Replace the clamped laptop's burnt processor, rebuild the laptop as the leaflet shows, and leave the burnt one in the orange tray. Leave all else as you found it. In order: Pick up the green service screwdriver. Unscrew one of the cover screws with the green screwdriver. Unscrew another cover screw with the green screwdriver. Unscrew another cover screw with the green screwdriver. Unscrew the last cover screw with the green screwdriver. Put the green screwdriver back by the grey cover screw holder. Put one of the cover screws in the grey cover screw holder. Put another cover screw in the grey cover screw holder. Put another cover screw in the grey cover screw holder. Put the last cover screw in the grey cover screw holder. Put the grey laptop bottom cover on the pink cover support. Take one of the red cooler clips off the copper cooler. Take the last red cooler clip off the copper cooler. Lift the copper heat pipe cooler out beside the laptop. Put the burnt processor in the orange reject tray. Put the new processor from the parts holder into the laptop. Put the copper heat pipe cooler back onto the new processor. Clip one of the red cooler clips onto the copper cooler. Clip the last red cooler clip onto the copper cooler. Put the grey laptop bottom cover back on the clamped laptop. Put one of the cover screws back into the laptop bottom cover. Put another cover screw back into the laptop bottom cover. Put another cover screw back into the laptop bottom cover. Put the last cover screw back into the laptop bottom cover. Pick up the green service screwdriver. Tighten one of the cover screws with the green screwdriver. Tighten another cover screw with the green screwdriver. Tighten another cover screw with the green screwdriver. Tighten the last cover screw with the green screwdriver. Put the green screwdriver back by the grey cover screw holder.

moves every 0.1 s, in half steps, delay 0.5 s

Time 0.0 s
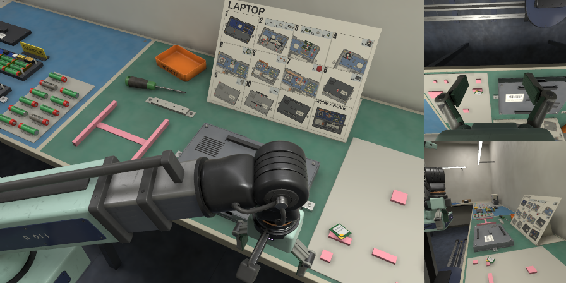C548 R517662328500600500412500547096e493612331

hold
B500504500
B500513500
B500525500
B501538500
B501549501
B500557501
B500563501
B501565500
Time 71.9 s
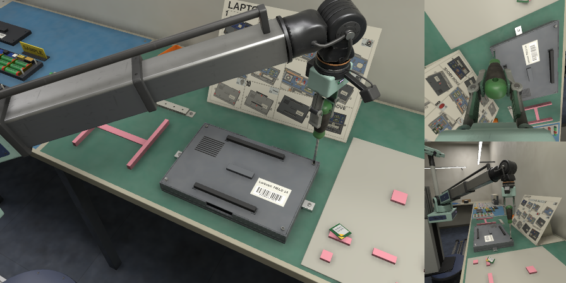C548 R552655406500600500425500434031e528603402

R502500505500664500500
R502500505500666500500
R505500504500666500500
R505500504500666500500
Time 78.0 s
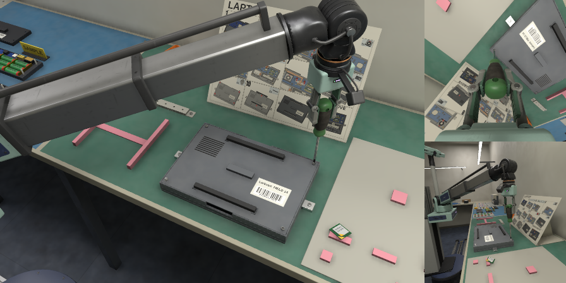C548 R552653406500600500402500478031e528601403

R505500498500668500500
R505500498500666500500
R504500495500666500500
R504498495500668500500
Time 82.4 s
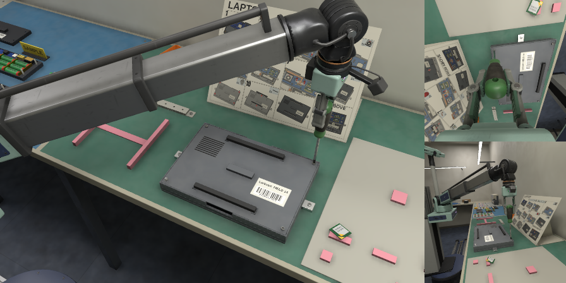C548 R552654406500600500445500416031e528602402

R505500504500668500500
R506500502500668500500
R506500502500668500500
R504500500500668500500
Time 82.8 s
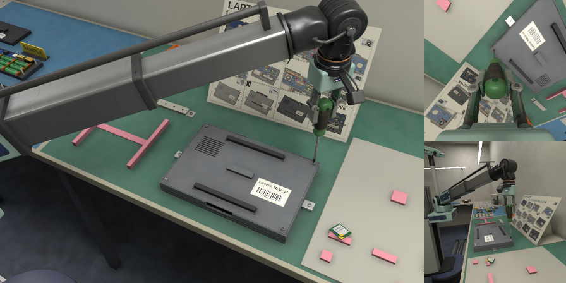C548 R552653406500600500402500478031e528601403

R505500498500668500500
R505500498500668500500
R504498495500668500500
R502498494500668500500
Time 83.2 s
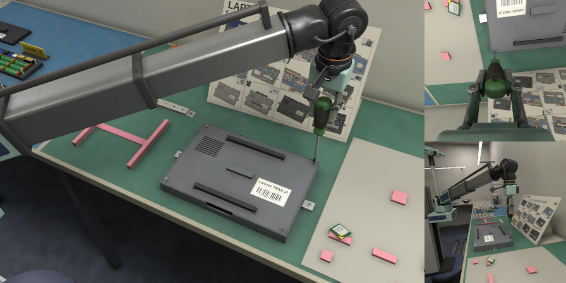C548 R552653407500600500422500563031e528601403

R502498494500668500500
R500500494500668500500
R500500496500668500500
R498500495501668498500
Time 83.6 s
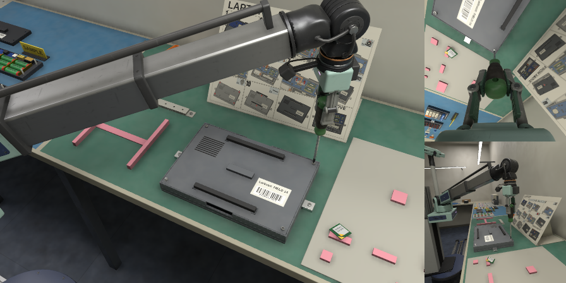C548 R553653407500600500500500600031e529601403

R497500497501666498500
R497500497500666500500
R497500497500658500500
R497500497500618500500
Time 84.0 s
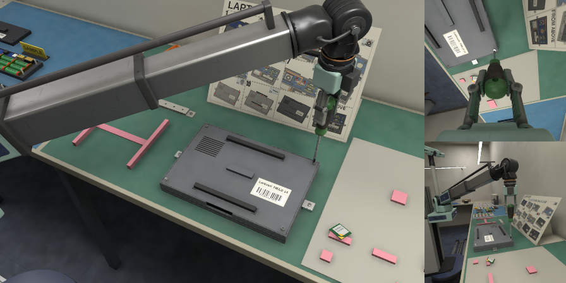C548 R554653406500600500578500562031e530601403

R498498499500570500500
hold
R500498500500512500500
hold
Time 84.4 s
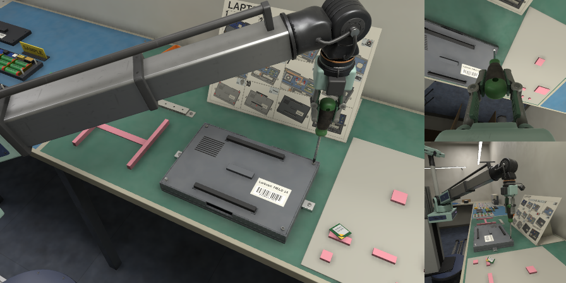C548 R553653406500600500599500489031e529601402

R500500500
hold
hold
R500508500
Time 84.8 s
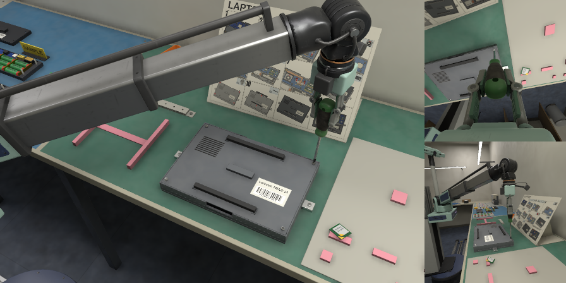C548 R553653405500600500575500434031e529601402

R500514500500492500500
R502514501500450500500
R503508503500402500500
R503504503500362500500
R503504503500344500500
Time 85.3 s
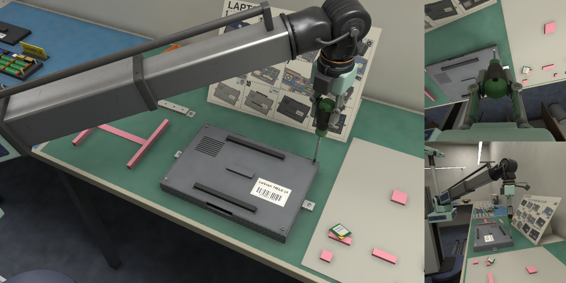C548 R553653405500600500574500432031e529601402

R502504505500336500500
R502504505500332500500
R501504507500332500500
R500504506499332502500
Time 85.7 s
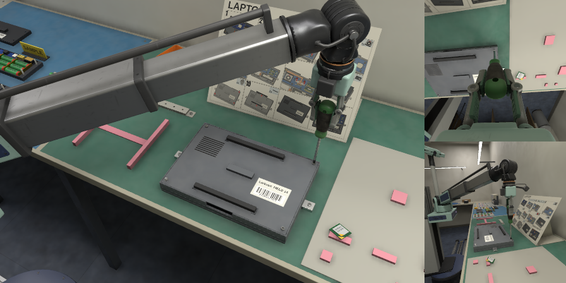C548 R553654405500600500590500456031e529603402

R498504506499332502500
R498504504499330502500
R497504503500330500500
R495504502499330502500
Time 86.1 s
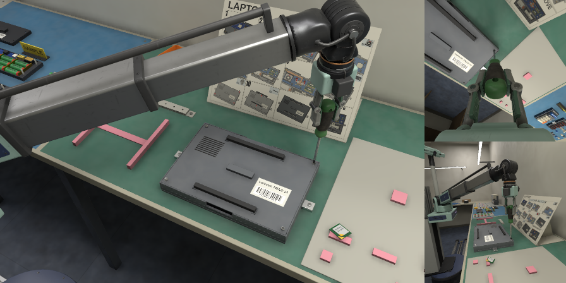C548 R554654406501600500596499529031e529602402

R496504500500332500500
R496504500499332502500
R496504498499332502500
R496504498499332502500
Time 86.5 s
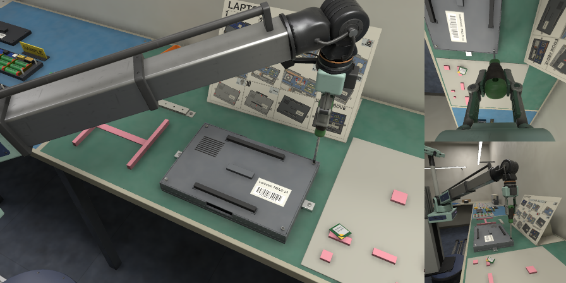C548 R553654407501600500537500593031e529602403

R495502496500332500500
R495502496500330500500
R498502495500330500500
R498502495500330500500
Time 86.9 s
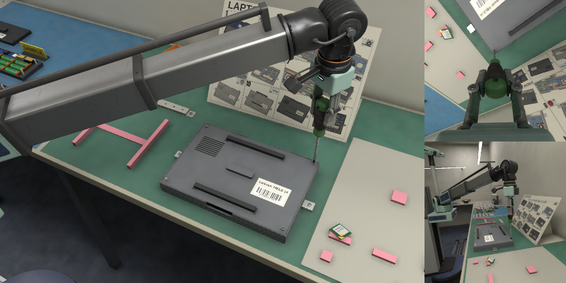C548 R553654407501600500451500587031e528602403

R500502494500332500500
R500502494500340500500
R502496496500382500500
R501490498500438500500
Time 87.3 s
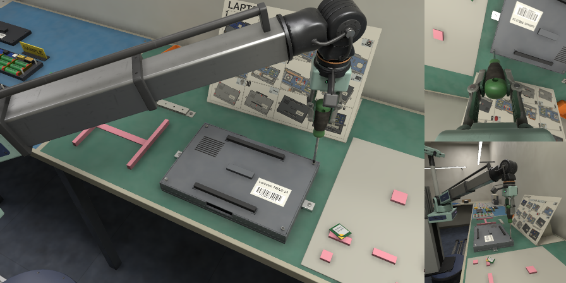C548 R552654407500600500401500516031e528602403

R499490502500520500500
R498490504500588500500
R500496504500634500500
R500498504500656500500
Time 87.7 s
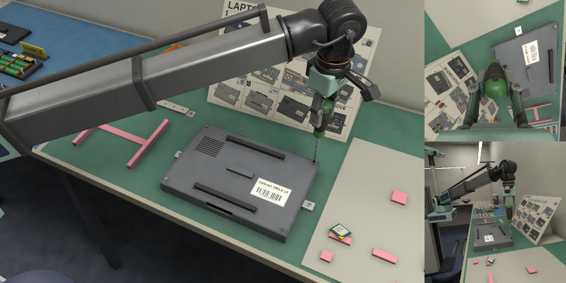C548 R552654406500600500433500426031e528602402

R502500505500662500500
R502500505500666500500
R503500503500666500500
R503500503500668500500
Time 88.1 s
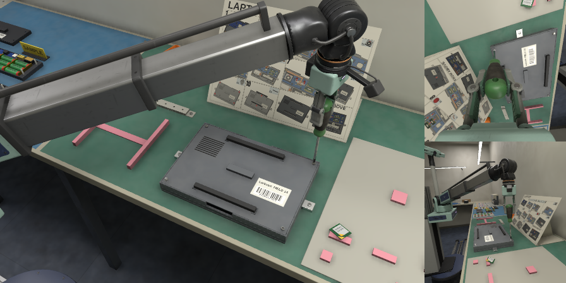C548 R552653406500600500426500432031e528601402

R504500502500668500500
R506500502500668500500
R506500500500668500500
R505498498500668500500
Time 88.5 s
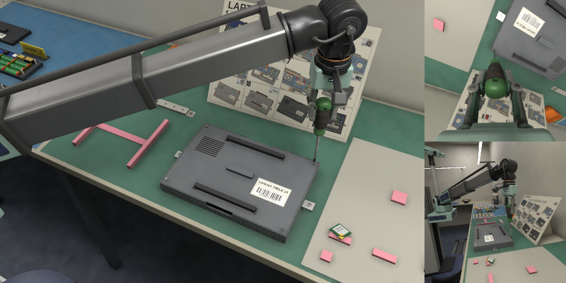C548 R552653407500600500401500512031e528601403

R505498498500668500500
R504498495500668500500
R504500495500668500500
R502500494500668500500
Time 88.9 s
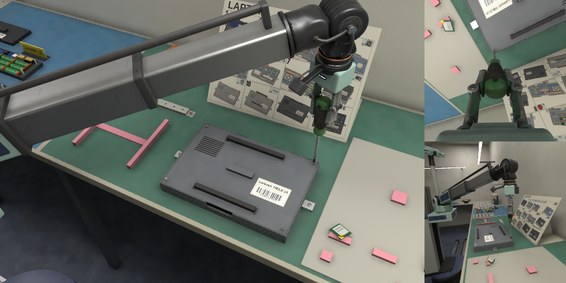C548 R553653407500600500447500585031e528601403

R500500496501666498500
R500500496501666498500
R498498495501668498500
R498498495500668500500
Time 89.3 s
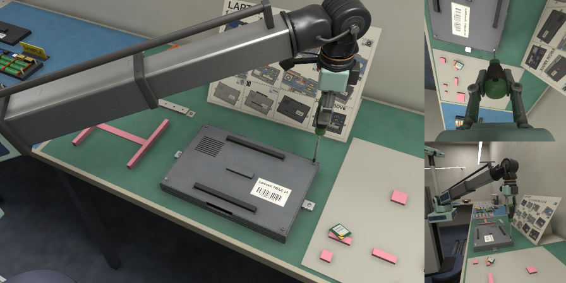C548 R553653407500600500533500594031e529601403

R497500497500668500500
R497500497500660500500
R496506498500618500500
R498512499500562500500
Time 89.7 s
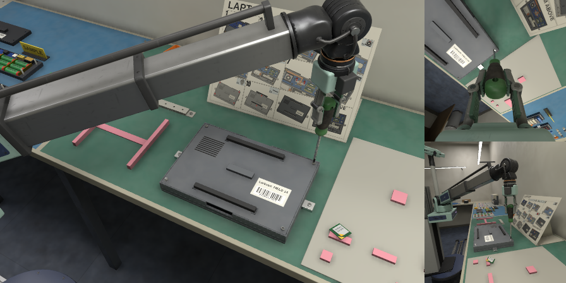C548 R554653406500600500590500544031e529601403

R500512500500480500500
R502508501500412500500
R503502503500366500500
R505502504500346500500
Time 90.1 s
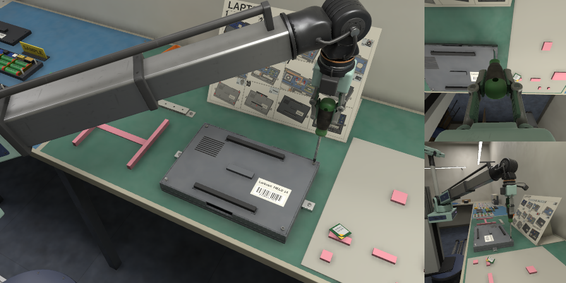C548 R553653405500600500586500449031e529601402

R504502506500336500500
R502502505500334500500
R500502504500332500500
R500502506500332500500
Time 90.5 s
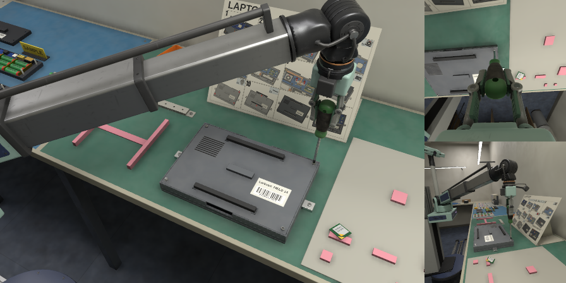C548 R553654405500600500590500457031e529602402

R498502506500332500500
R498502506500332500500
R497502503499332502500
R497502503499332502500
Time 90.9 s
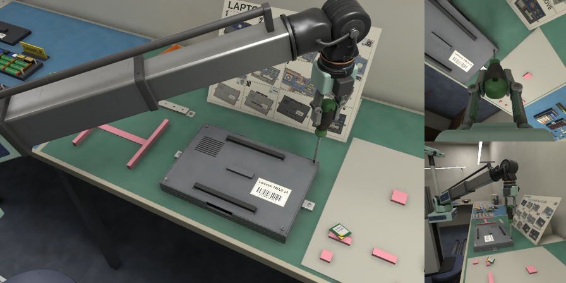C548 R554654406500600500592500540031e529602403

R496502500499332502500
R496502500500332500500
R494502500500332500500
R494502498500332500500
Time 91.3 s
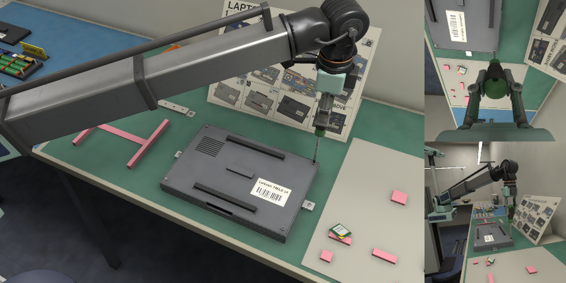C548 R553654407501600500526500597031e529602403

R495502496500332500500
R497502497499332502500
R498502495499332502500
R500502496500332500500
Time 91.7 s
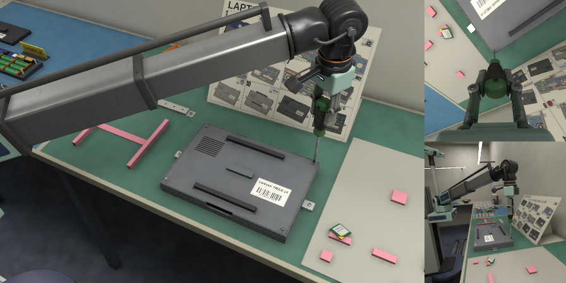C548 R553654407500600500441500580031e528602403

R500502494500332500500
R500502494500342500500
R502502496500382500500
R501502498
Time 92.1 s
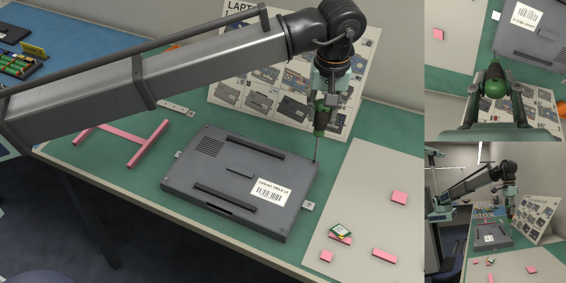C548 R552654407500600500401500515031e528602403

hold
hold
R500502500500496500500
hold
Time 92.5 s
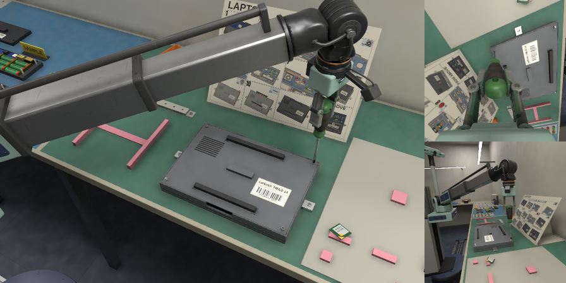C548 R552654406500600500426500433031e528602402

hold
hold
R500488500500494500500
R497478501
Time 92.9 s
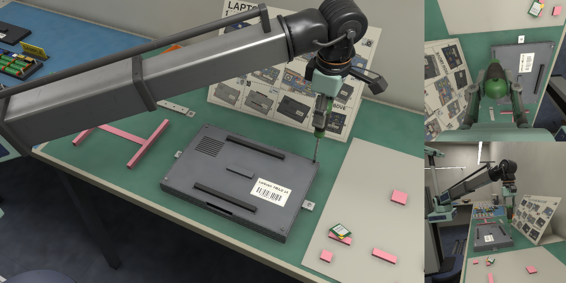C548 R552654406500600500449500414031e528602402

R485472509500534500500
R471476518500586500500
R456486527500628500500
R447492534500648500500
R435494540500656500500
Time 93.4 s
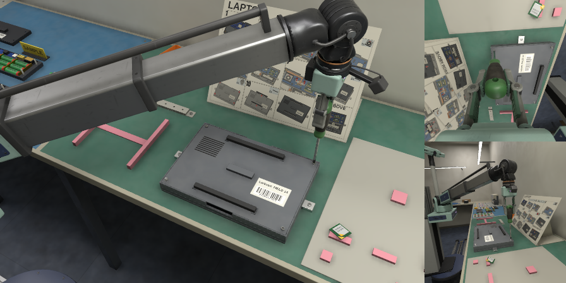C548 R552654406500600500451500413031e528602402

R429496546500660500500
R421498549500660500500
R416500550500660500500
R413500552502660501500
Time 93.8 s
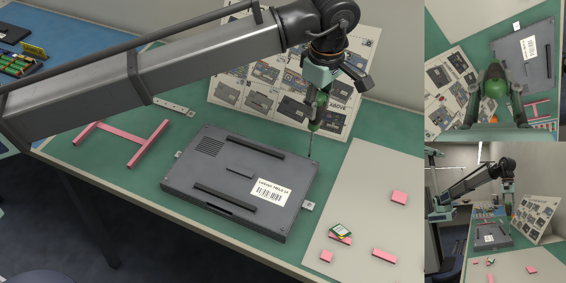C548 R548650408500600500419500441031e524599404

R410500555502662501500
R408498555502662501500
R405498556499662502500
R404500553499662502500
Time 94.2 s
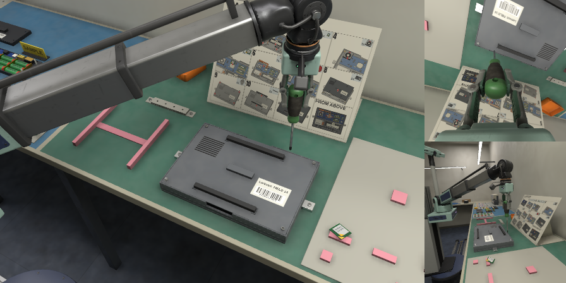C548 R537650415500600500402500521031e514599410

R405500551499660502500
R406500549500660500500
R408500548500660500500
R412500544500662500500
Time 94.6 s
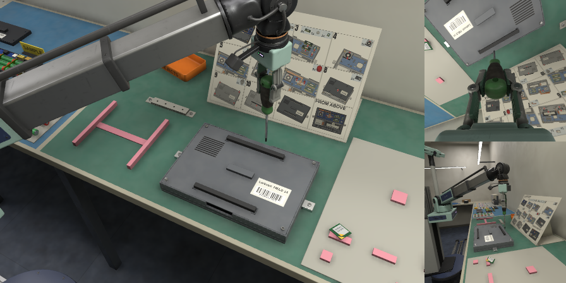C548 R523650424500600500452500588031e501599417

R416500541500662500500
R422502537500662500500
R428506533500662500500
R438512528500662500500
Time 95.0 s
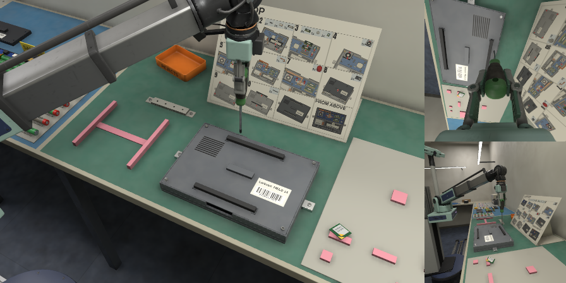C548 R510650431500600500525500597031e487599424

R447518523500654500500
R465516516500614500500
R479510509
hold
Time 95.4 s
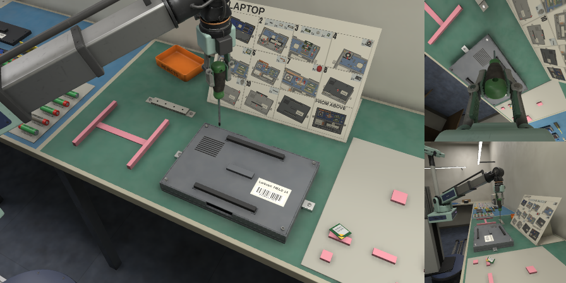C548 R495650438500600500594500535031e474600429

R497500501
hold
hold
R500510500
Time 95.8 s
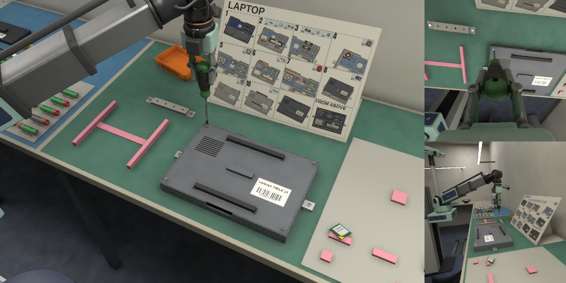C548 R487652442500600500592500461031e465602432

R501520498501494498500
R502522501501452498500
R504514502500404500500
R503506503500364500500
R504506506500342500500
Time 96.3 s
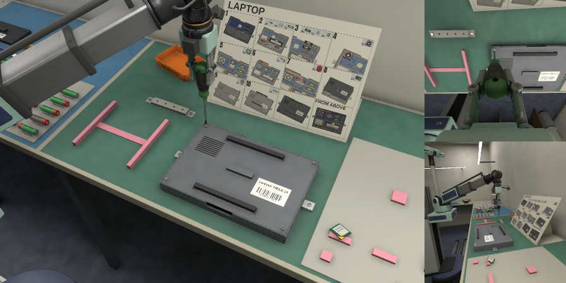C548 R486653442500600500589500455031e465602433

R502506505502334501500
R500506506500332500500
R500506506500332500500
R498506506500332500500
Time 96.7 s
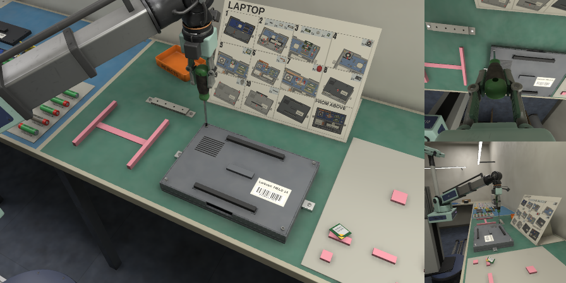C548 R487655442500600500596500472031e464604432

R498506506499332502500
R496506505499332502500
R496506505499332502500
R495506502500330500500
